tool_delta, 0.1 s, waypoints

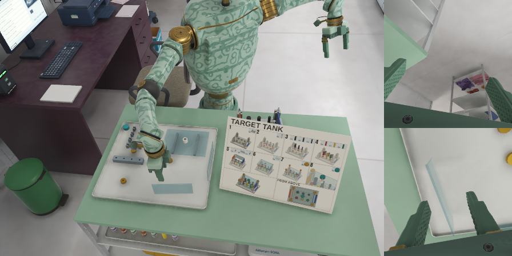R -187 926 651, 3 100 0, 10 -1 100, 50. L 602 825 1209, 19 92 -34, 87 0 49, 110. Base. Camera 1056, -6 73 68, 100 8 0

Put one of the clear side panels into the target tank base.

R510481527502502495500 L500500501500501501500 B500500501
